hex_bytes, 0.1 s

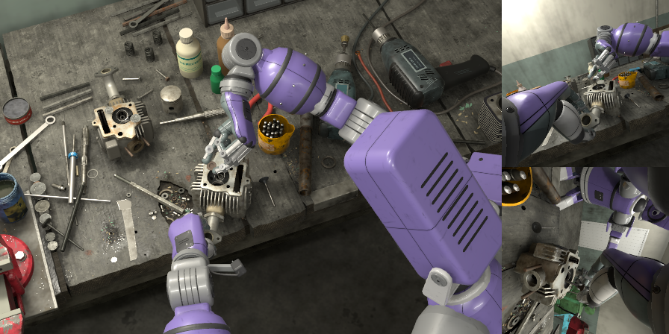R -127 1338 910, -68 51 -53, 64 5 -77, 6, tips 15 31 125, 15 62 126, 6 44 68, -10 39 61. L -140 1383 772, 19 90 40, 39 30 -87, 26, tips 15 -24 124, 21 -65 125, 4 -64 125, -12 -61 122. Camera 1464, -3 83 56, 100 4 0

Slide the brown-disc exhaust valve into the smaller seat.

7FC82C8038187F9768FFF800800800800800800800800800800800800800800800800800800E32800800800800800800800800800800800800
